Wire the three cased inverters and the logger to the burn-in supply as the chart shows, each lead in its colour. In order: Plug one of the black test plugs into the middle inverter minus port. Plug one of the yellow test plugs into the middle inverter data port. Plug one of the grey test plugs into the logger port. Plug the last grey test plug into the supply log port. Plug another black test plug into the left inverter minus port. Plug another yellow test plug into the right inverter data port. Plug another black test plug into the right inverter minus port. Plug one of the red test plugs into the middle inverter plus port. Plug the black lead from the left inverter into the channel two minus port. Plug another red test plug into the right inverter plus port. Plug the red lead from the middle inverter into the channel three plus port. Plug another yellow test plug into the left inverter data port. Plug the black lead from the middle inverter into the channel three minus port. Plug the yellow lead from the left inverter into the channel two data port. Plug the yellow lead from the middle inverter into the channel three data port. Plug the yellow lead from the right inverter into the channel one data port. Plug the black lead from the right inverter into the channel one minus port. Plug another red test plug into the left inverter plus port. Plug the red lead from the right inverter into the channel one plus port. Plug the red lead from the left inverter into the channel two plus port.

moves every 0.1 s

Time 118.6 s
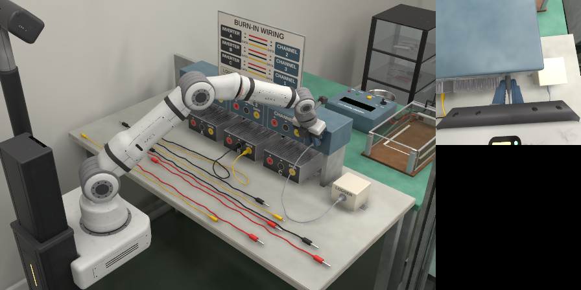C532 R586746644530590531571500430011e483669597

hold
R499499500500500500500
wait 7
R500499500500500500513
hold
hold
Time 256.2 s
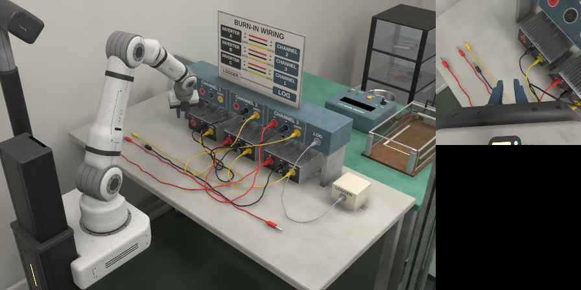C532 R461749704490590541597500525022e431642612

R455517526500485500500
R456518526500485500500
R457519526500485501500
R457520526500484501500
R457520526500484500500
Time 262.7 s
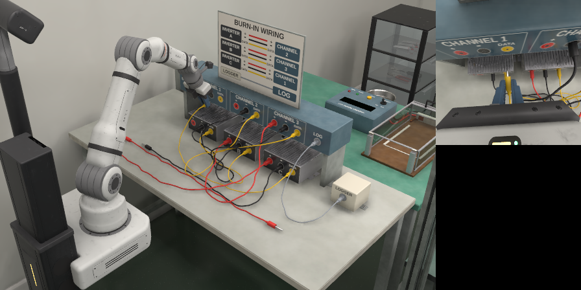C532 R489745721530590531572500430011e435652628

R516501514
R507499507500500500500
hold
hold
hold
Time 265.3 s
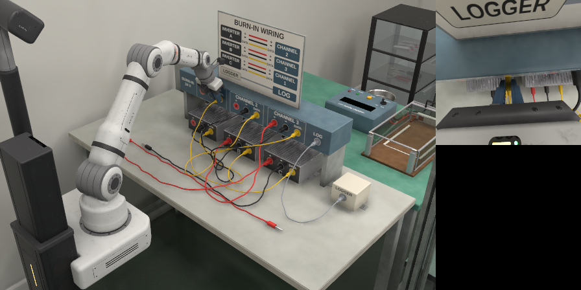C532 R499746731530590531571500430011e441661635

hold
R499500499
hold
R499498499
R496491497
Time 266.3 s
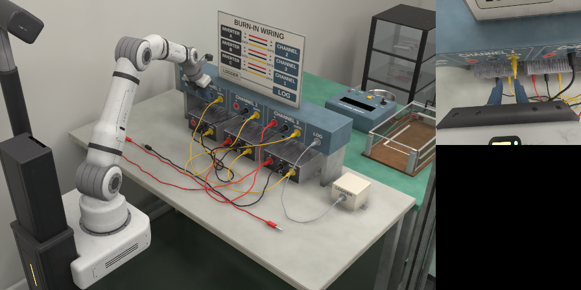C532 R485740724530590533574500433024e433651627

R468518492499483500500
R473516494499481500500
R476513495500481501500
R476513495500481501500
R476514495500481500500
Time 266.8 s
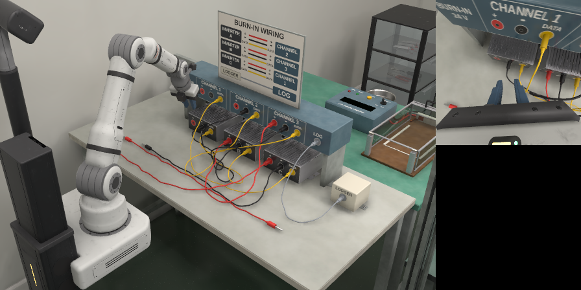C532 R470749721517590540592500461024e429648624

R476514495500481500500
R476513494500481500500
R476513494500481500500
R475514494500481500500
R475514494500481501500
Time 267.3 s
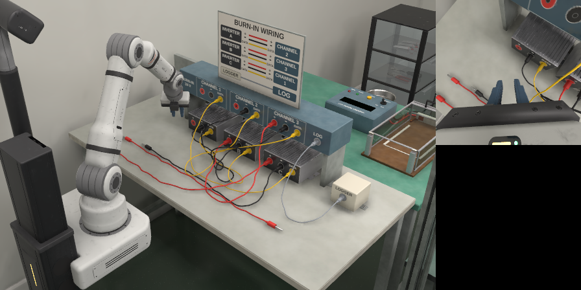C532 R457757718502590543600499496024e428648624

R476514494499481501500
R477514494499481500500
R476515494500481500500
R476515493500481500500
R477515494500481500500
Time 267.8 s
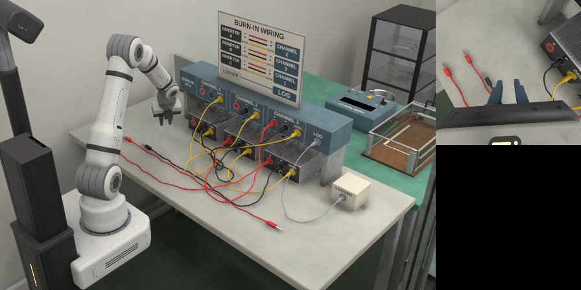C532 R443765714487591540595500532024e428649626

R477516494500481500500
R477516493500481500500
R478516493500481500500
R478518493500482500500
R479520494500485500500
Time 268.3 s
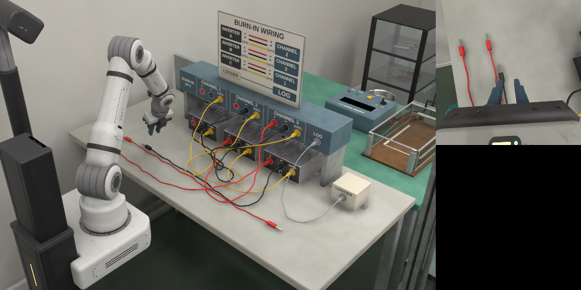C532 R432773711475591534580500560024e427653631

R484519495500491500500
R490516497500496500500
R495509498
hold
R500499500500500500500
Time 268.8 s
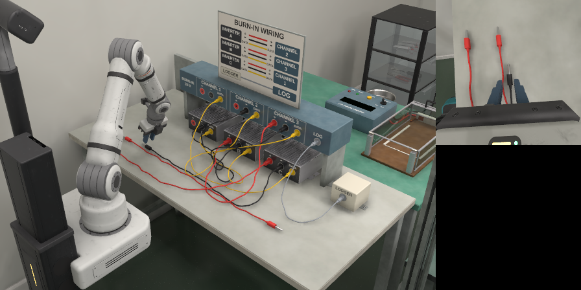C532 R426781709471591531572500569024e426656635

hold
R500501501
R500506503
R499511505
R499516506
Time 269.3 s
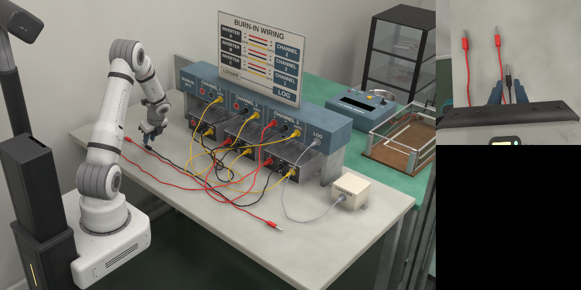C532 R426782710471591531572500569024e427657637

R499518505
R499516503
R500512501
R500508500
R500506500
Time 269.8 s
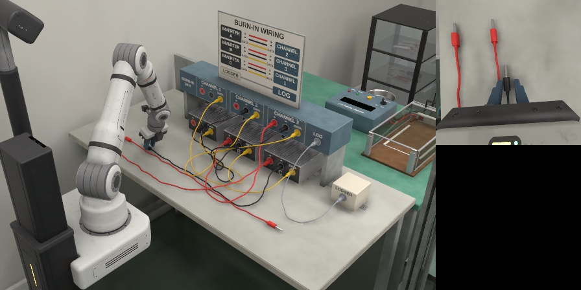C532 R426791712471591530572500569024e428662642

R500504500
R500503499
hold
hold
R500502499500500500476
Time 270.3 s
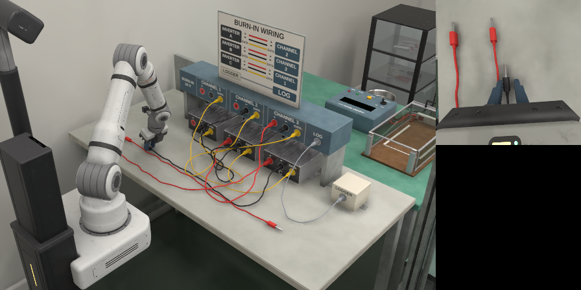C532 R426792712471591531572500569024e428663643

hold
hold
hold
hold
hold
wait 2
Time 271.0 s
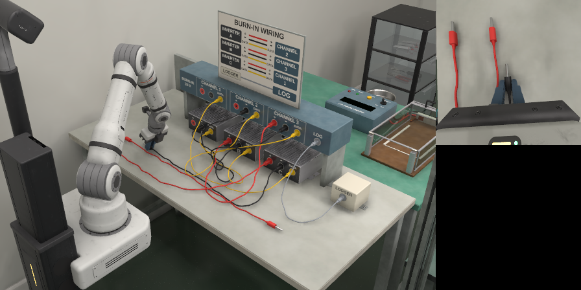C532 R426792712471590531572500569014e428663643

R501493500
R504483501499502500500
R508474503500507500500
R511472503500512500500
R513474503500516500500
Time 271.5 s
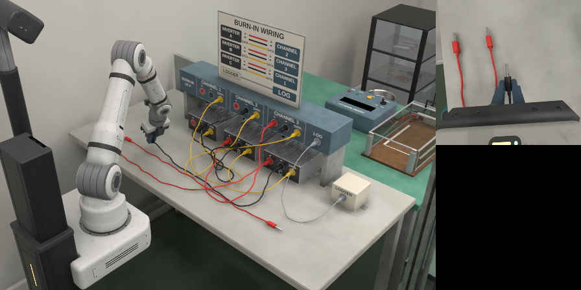C532 R428784713473591533577500564014e427658637

R513476504500517500500
R513478504500518500500
R515478504500518500500
R516479504500518500500
R517480505500518500500
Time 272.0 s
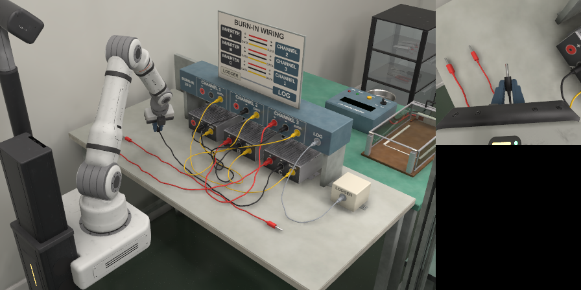C532 R436771715485591540594500535014e426651629

R517481505500518500500
R518482505500518500500
R520482504501518500500
R521483504500518500500
R521484504500518500500
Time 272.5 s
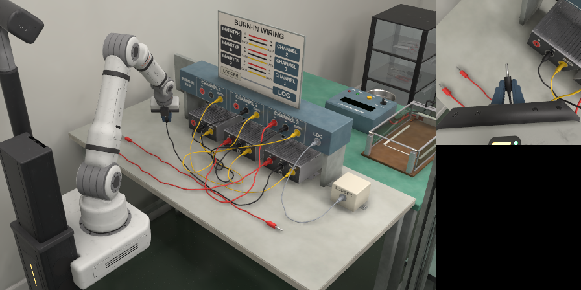C532 R446761717499590543600500502014e425648625

R521485505500518500500
R521486504500518500500
R522486505500518499500
R522486505500518499500
R522486505500518500500
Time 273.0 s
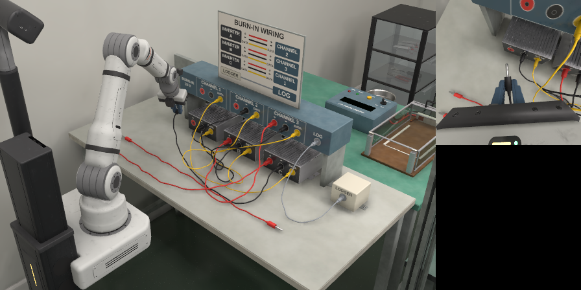C532 R459752720515590540594500465014e425647624

R522486505500518500500
R522487505500518500500
R523488506500519500500
R525490509500518500500
R526495516500513500500
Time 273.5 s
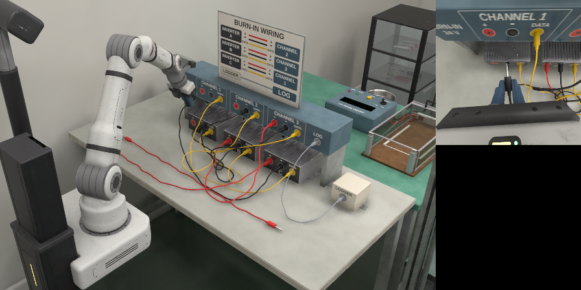C532 R472746724528590533577500436014e428650627

R526500521500508500500
R521503519500504499500
R514501514
R506499507501500500500
hold
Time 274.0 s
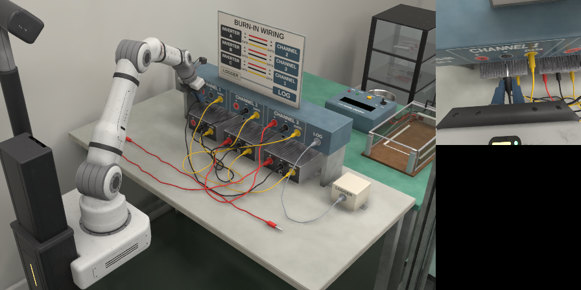C532 R482746732530590531571500430014e432657635

hold
R500500499
R501500500
R504500503
R506500506
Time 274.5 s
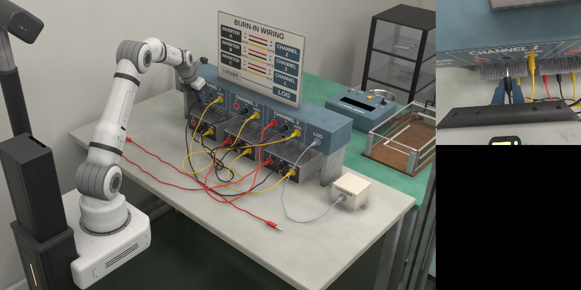C532 R482746733530590531572500430014e433657635

R507500506
R506499506
R505499505
R506500506
R507500507
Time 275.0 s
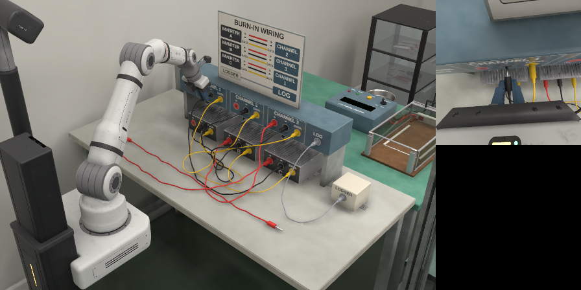C532 R486746736530590531572500430014e435660638

R507500507
R507500507
R508500508
R509500508
R510500510
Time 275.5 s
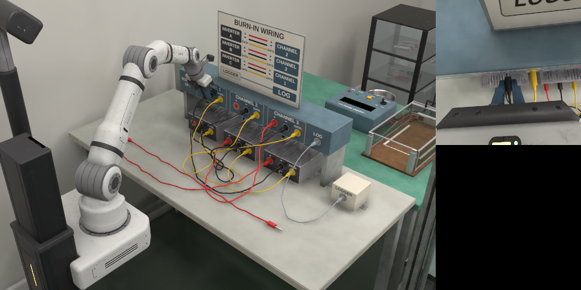C532 R489746739530591530571500430014e437664640

R510500509
R507500506
hold
hold
R502500501
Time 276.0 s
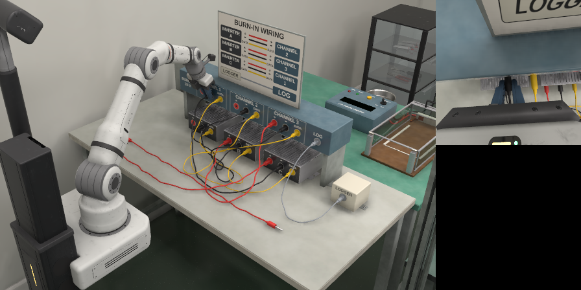C532 R490746740530591530572500430014e438666642

R499500498
hold
hold
R500499499500500500500
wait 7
R500499500500500500511
hold
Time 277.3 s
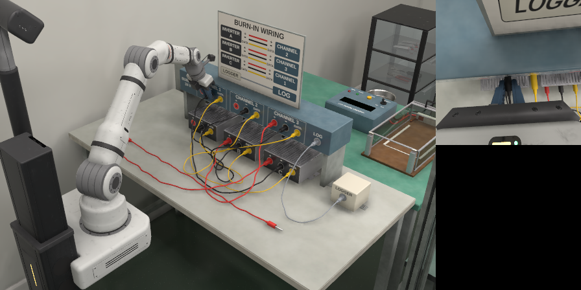C532 R490746740530590532572500430014e437664641

hold
hold
hold
R497495497
R492488493
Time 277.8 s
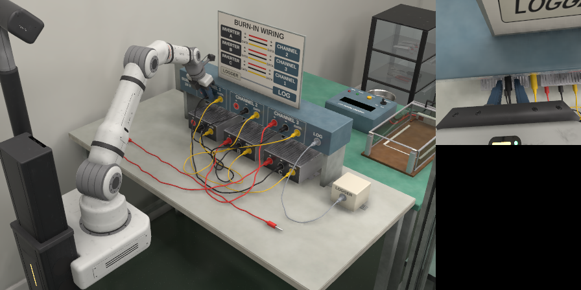C532 R489745740530590531572500430025e437664640

R483482491500498500500
R472482490499493500500
R465490491499487500500
R465501494500483500500
R467510496500482500500
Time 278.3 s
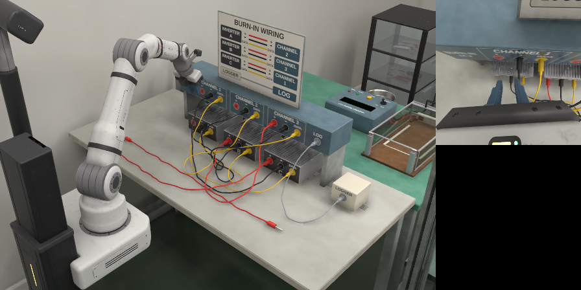C532 R475739735525590536583500444025e430655633

R468514498500482500500
R468515498500482500500
R468515497500482501500
R468515497499481501500
R468515498499481500500
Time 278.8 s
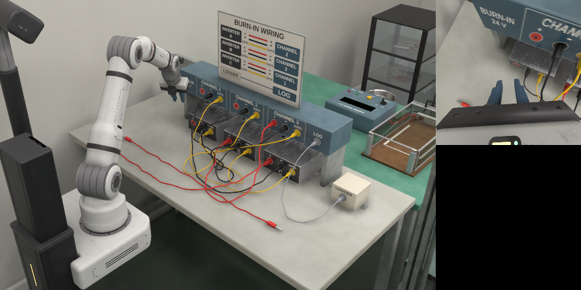C532 R457748734511590542597500476025e426652631

R468514498500482500500
R468514497500482500500
R469515497500481501500
R468515497500481501500
R468515497500482500500
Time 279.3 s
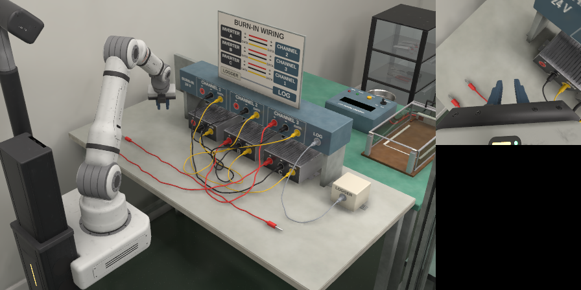C532 R441755733497590543600500507025e423653632

R468515496500482500500
R468515496500481500500
R468515497500481500500
R469516497500482500500
R469516496500482500500
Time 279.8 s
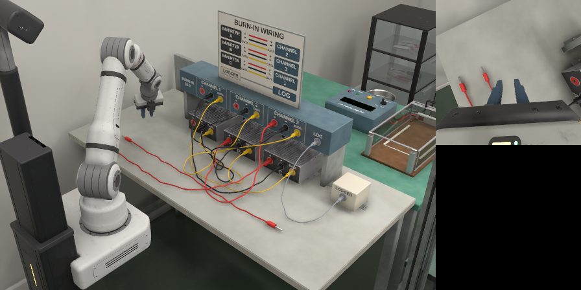C532 R424763731483590539591499541025e419655636

R470517496500481500500
R470517496500481501500
R470519496499484501500
R469522496500487500500
R474522497500492500500
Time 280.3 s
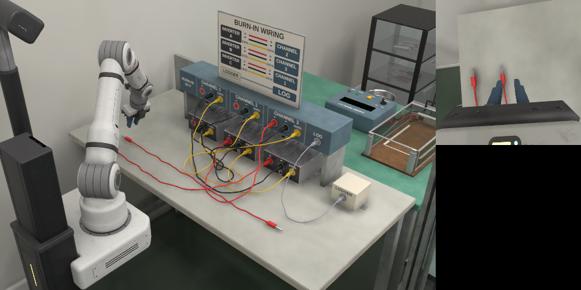C532 R405775729471591530572500570025e415660642

R484519498500497500500
R494512499
R498504499
hold
hold
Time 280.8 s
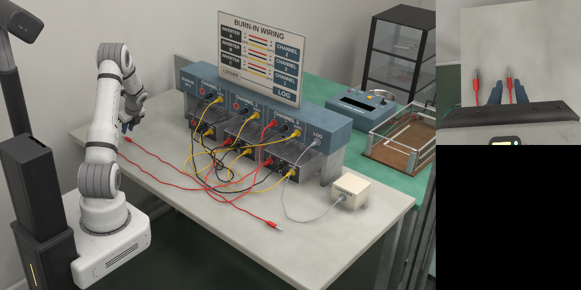C532 R401781728470591529570500572025e413663645

R500501500
R501506501
R501512501
R501516500
R501518500500501500500
